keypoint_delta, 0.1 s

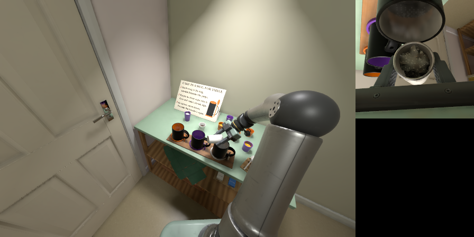R 226 525 459, -66 75 -4, 6 0 -100, 52. Camera 667, 0 63 78, 100 0 0

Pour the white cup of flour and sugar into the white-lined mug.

R518511501473471488472471508
